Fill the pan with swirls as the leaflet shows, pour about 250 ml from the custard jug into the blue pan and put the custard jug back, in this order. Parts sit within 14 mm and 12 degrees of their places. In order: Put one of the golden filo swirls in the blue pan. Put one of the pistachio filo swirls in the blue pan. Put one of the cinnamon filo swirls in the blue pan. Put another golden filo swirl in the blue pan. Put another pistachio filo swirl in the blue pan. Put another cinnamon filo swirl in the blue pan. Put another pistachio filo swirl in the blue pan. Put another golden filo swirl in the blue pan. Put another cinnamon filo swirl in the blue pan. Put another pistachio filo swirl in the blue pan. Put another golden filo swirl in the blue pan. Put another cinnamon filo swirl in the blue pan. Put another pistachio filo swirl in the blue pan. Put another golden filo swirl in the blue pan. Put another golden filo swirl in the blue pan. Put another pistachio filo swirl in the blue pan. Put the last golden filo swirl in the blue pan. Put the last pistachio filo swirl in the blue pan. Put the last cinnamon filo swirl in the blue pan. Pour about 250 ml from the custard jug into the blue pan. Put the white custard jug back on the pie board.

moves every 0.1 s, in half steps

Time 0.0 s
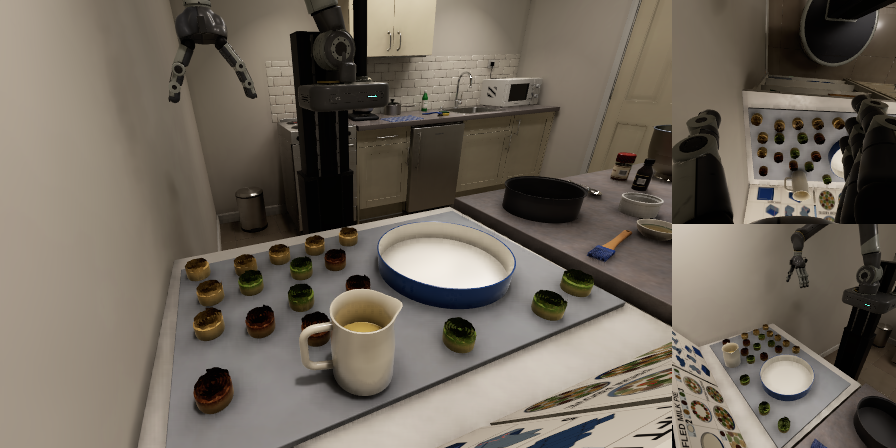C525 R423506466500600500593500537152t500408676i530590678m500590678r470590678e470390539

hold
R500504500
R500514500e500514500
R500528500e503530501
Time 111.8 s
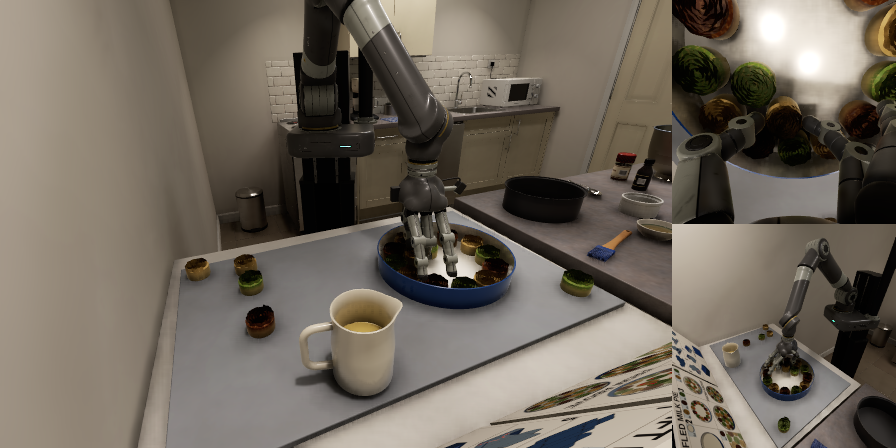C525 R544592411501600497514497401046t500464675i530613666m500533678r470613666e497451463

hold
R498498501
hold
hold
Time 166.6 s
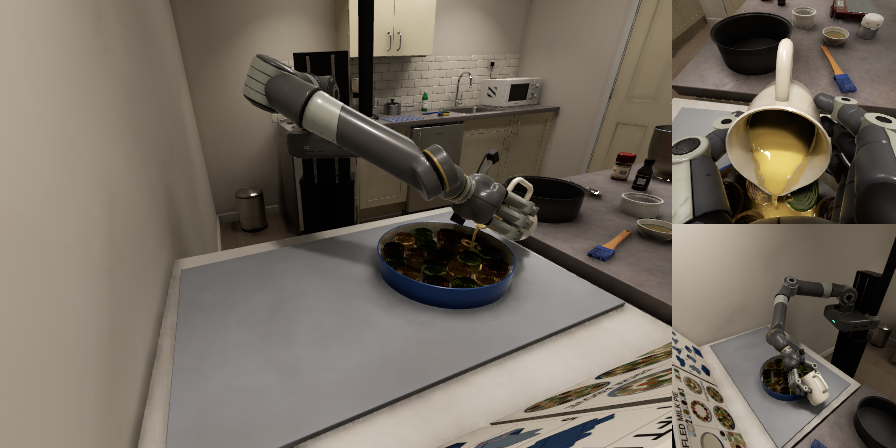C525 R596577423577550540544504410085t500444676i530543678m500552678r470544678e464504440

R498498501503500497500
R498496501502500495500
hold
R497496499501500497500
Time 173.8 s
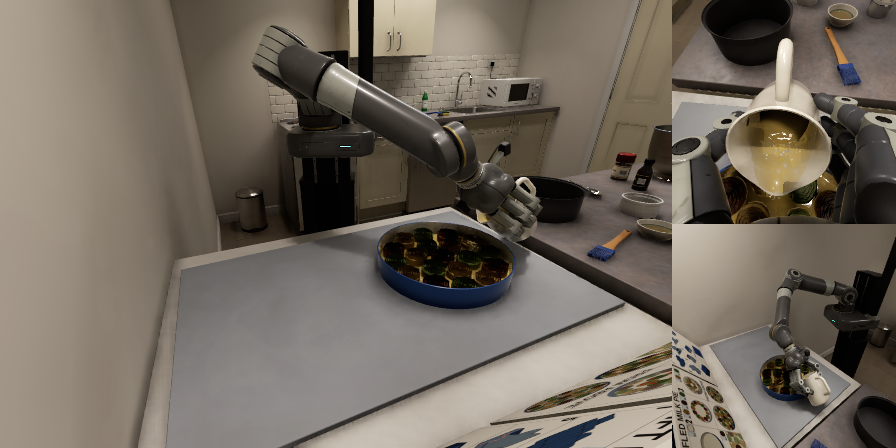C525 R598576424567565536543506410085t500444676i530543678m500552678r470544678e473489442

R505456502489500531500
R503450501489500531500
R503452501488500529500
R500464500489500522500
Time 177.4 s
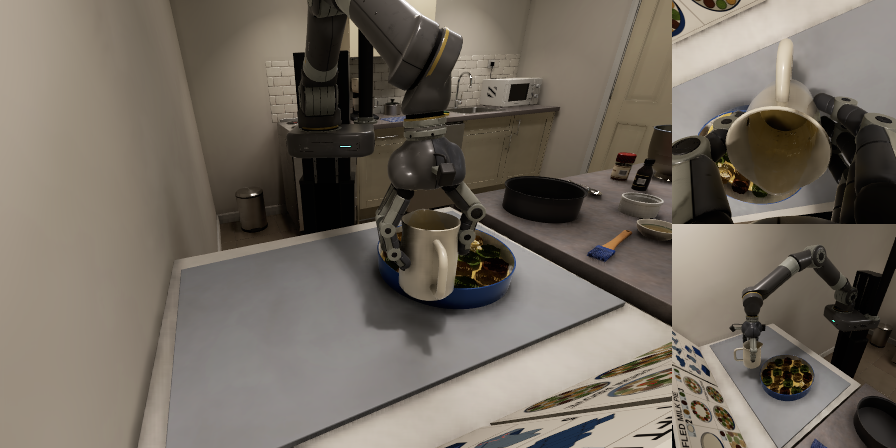C525 R535564364508599490401509506085t500444676i530543678m500552678r470544678e499458458

R459498463503536501500
R459500463504536498500
R461498462504536498500
R459498463502536499500
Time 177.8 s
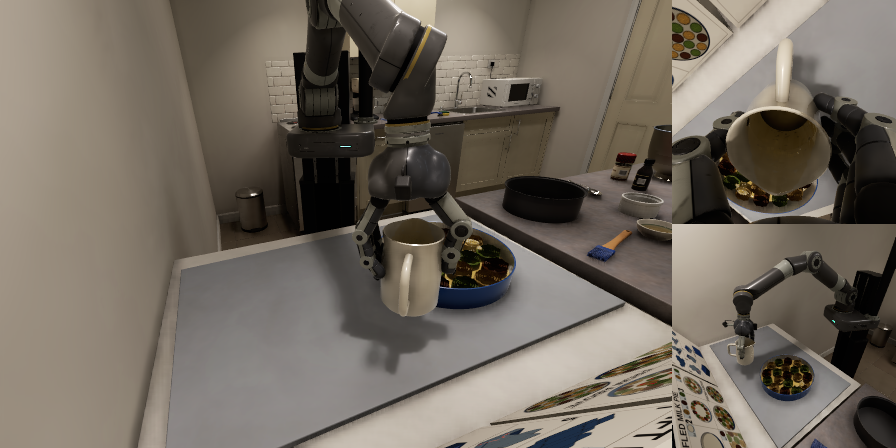C525 R526565356506599491406509534085t500444676i530543678m500552678r470544678e499464453

R460498465502534499500
R460500467502534499500
R462502466501536497500
R466506469501536497500
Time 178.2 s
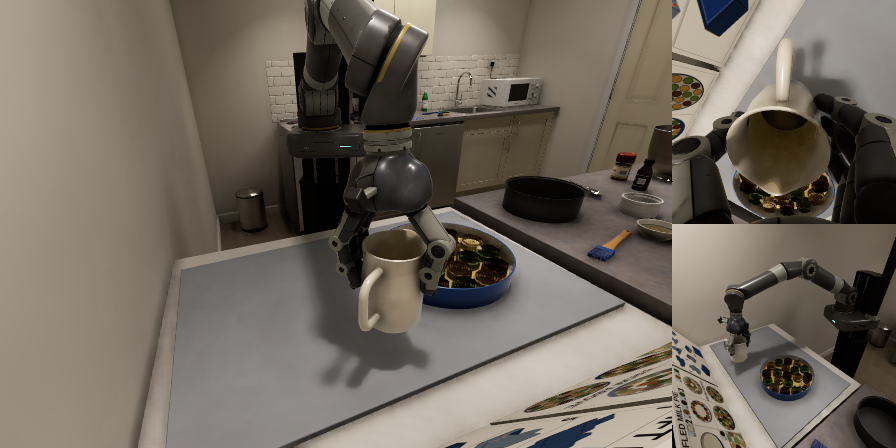C525 R517565348505600492419509559085t500444676i530543678m500552678r470544678e498472448

R469510472502536499500
R475514476502536499500
R476518479499536498500
R480520482499536498500
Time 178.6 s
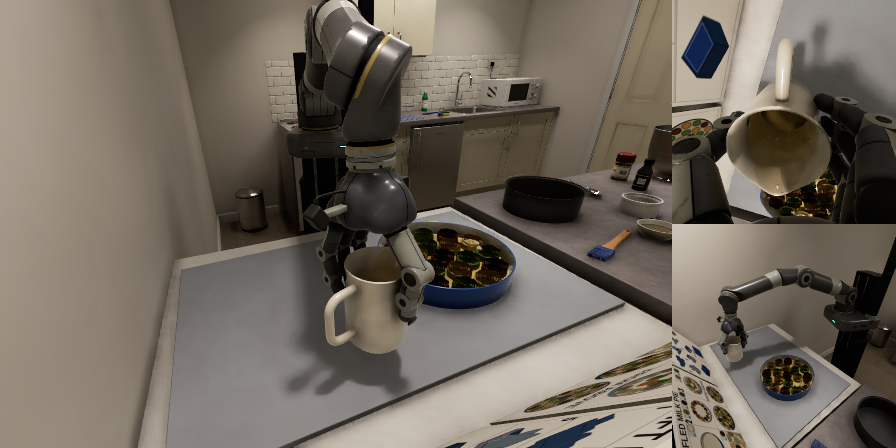C525 R511569342504600492439509579085t500444676i530543678m500552678r470544678e497481444

R481522484500536500500
R486526486500534500500
R489530489499534498500t500530496i500485497
R490532491498536501500
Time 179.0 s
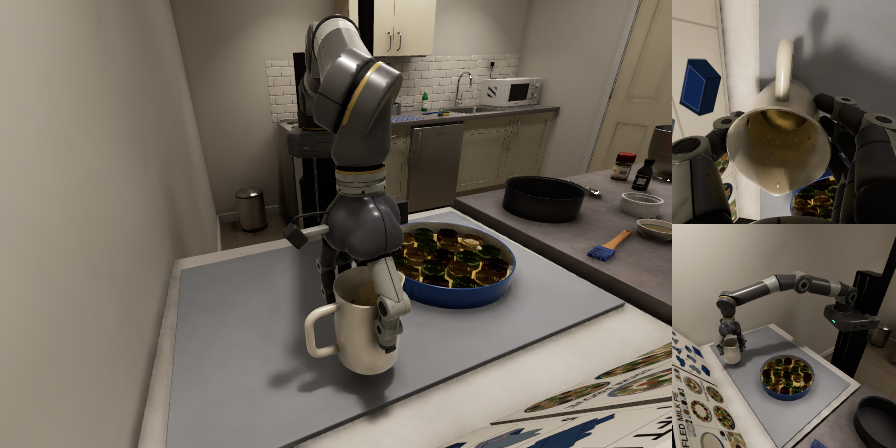C525 R508575339503600492464509593085t500444676i530543678m500552678r470544678e497489442

R491536493498532501500
R496532495498520501500
R497526499
R500512500
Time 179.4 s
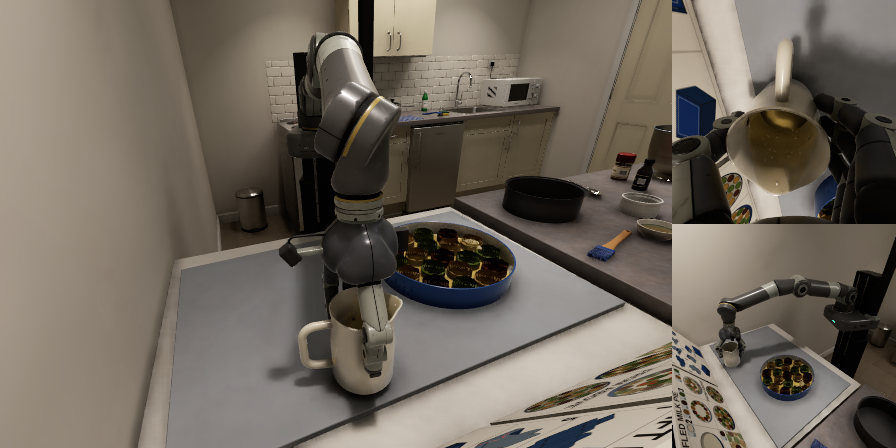C525 R506583338501600491479509597085t500444676i530543678m500552678r470544678e498494440

R501502502500500500500
hold
hold
hold
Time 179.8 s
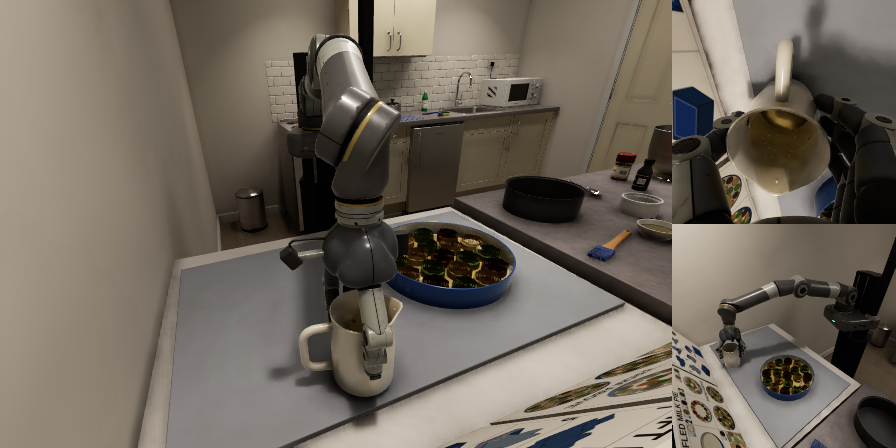C525 R507584338501600491480509597085t500444676i530543678m500552678r470544678e498494440

R500500500t500519499i500491499m500488499r500491499
Rt500503500i500498500m500498500r500498500
Rt500499500i500501500m500501500r500501500
R500498500t500498500i500503500m500503500r500503500
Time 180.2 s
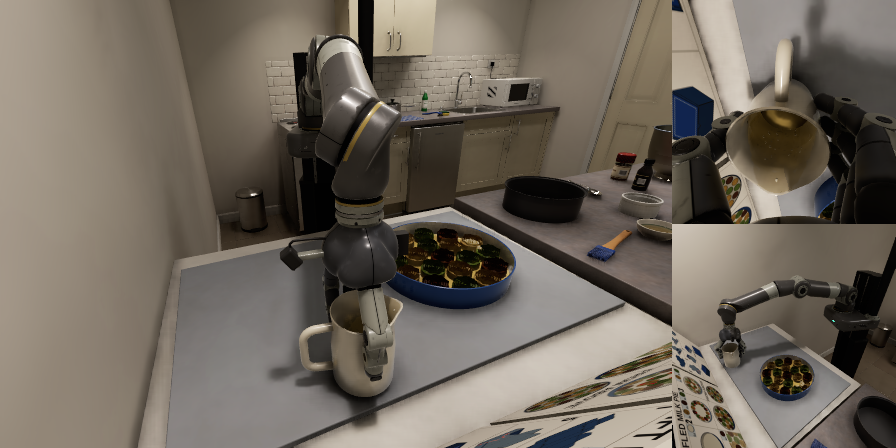C525 R507584338501600491479509597088t500442676i530544678m500553678r470545678e498495440

Rt500497500i500504500m500504500r500504500
R500496500t500495500i500509500m500506500r500509500
R498494501t500486500i500521500m500513500r500519500
R498490501t500486500i500522500m500514500r500520500
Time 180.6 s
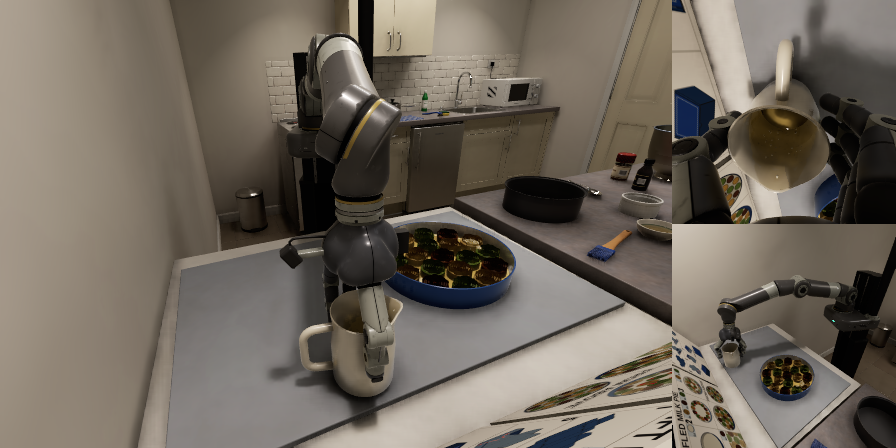C525 R507583338501600491479509597101t500436676i530555678m500561678r470556678e498494440

R500476500t500492500m500509500
R500456500
R501430502i500502500
R499410503
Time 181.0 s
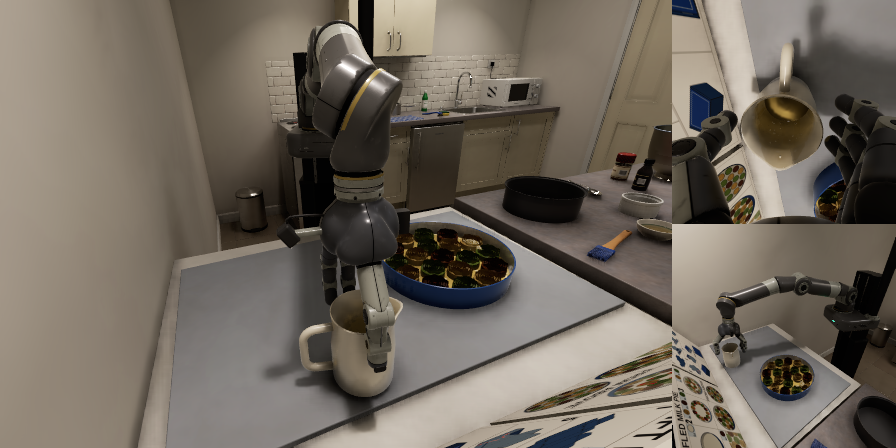C525 R507573338501600491480509597117t500429676i530570678m500569678r470569678e498490442

R499402509e490460508
R498406516502500499500e492450518
R494426533e500424530
R495446552e500406543
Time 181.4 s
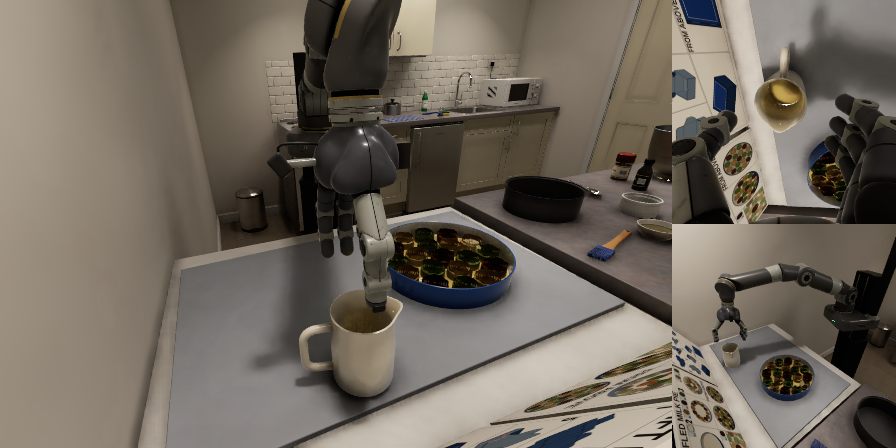C525 R506554342501600491480509597118t500429676i530570678m500569678r470569678e497476446

R495458556
R494468550
R497480536
R501490517
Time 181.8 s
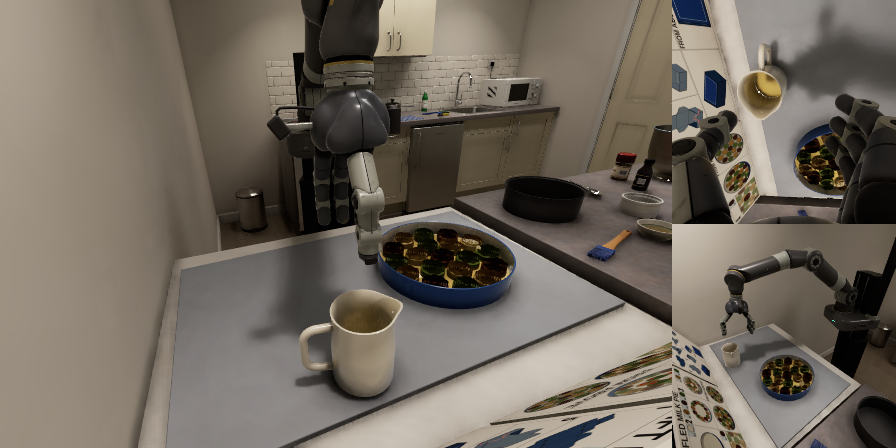C525 R505547352501600491480509597118t500429676i530570678m500569678r470569678e497460456

hold
hold
hold
hold
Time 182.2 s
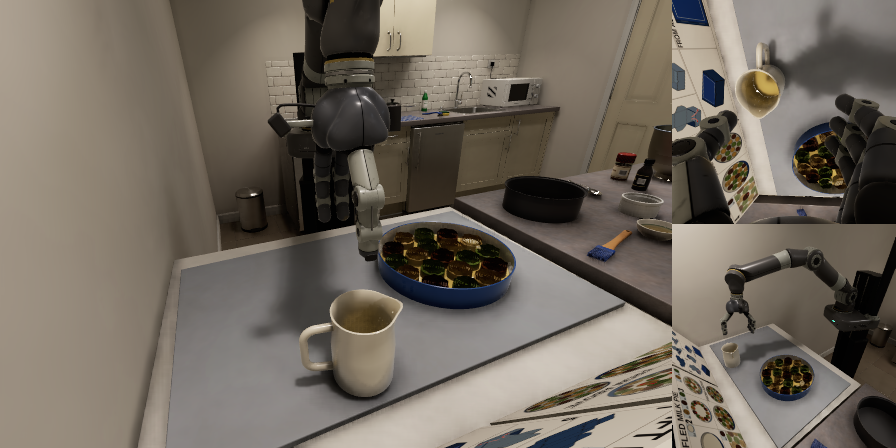C525 R505546353501600491479509597118t500428676i530570678m500569678r470569678e497460456

hold
hold
hold
hold
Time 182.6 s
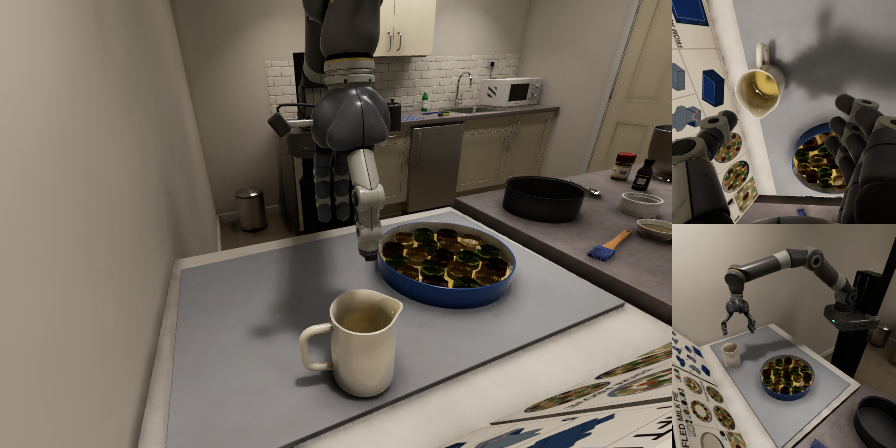C525 R505546353501600491479509597118t500428676i530570678m500569678r470569678e497460456

hold
hold
hold
hold
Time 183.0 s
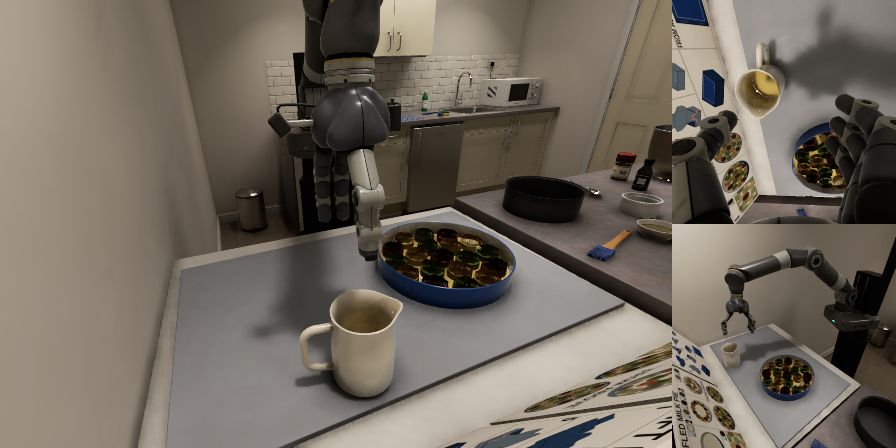C525 R505546353501600491479509597118t500428676i530570678m500569678r470569678e497460456

hold
hold
hold
hold
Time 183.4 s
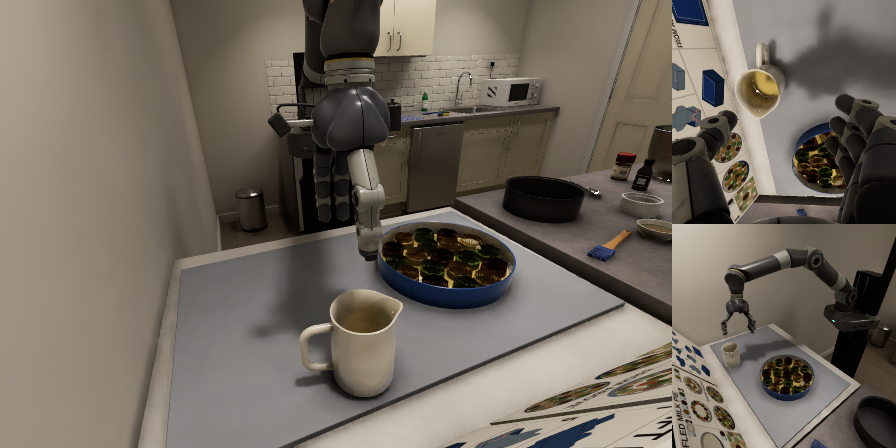C525 R505546353501600491479509597118t500428676i530570678m500569678r470569678e497460456

hold
hold
hold
hold
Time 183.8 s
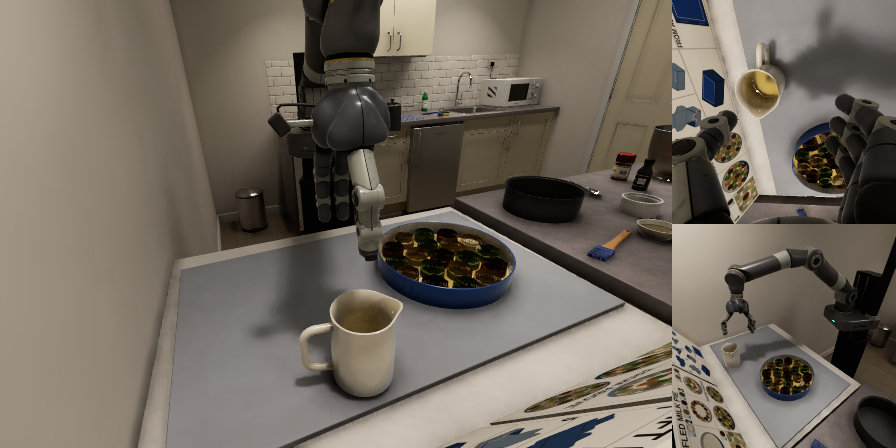C525 R505546353501600491479509597118t500428676i530570678m500569678r470569678e497460456

done
